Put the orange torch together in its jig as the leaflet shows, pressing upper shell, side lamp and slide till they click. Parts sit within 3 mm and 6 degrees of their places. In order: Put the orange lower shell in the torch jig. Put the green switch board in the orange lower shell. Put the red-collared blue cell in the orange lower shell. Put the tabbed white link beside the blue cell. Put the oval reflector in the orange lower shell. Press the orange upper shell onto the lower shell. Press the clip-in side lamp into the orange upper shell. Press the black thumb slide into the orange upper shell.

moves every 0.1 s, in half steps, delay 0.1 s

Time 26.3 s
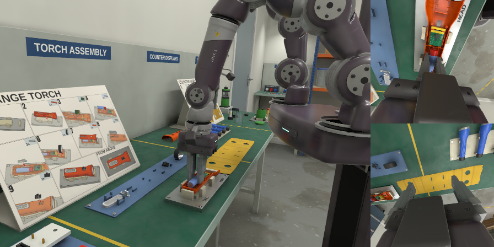C513 R526546519500600500543500590094e566435500 L511578419500600500590500456017e536456410

hold
hold
hold
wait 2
L503488498
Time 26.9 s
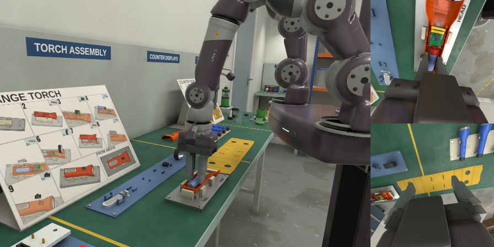C513 R526546519500600500543500590094e566435500 L511578419500600500590500456022e536456410

L503478498
L502482499
L502492499498500501500
hold
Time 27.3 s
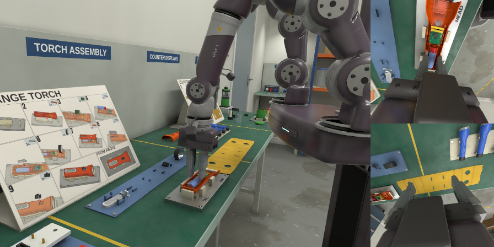C513 R526546519500600500543500590094e566435500 L511575419500600500590500457022e538454410

hold
hold
L502500499500500500478
hold
